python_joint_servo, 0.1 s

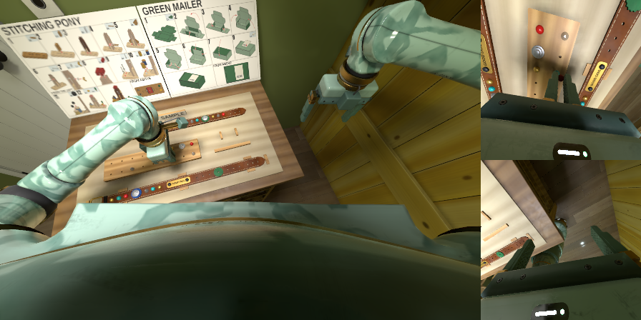R joints 87 55 -86 118 121 -110 98, 409 -240 1028, -1 0 -100, 0 -100 0, 110. L joints 26 45 -40 126 99 -134 29, 339 235 905, 0 0 -100, -96 -27 0, 12. Torso joints 385. Base. Camera 110 0 1398, 40 0 -92, 0 -100 0
right.servo_j([1.516, 0.965, -1.498, 2.053, 2.109, -1.915, 1.704])
right.gripper.move(0.110)
left.servo_j([0.447, 0.787, -0.691, 2.197, 1.731, -2.335, 0.513])
left.gripper.move(0.012)
torso.move(0.385)
base.move(0.000, 0.000, 0.000)

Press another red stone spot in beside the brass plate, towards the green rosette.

left.servo_j([0.473, 0.723, -0.826, 2.277, 1.730, -2.402, 0.718])
left.gripper.move(0.000)
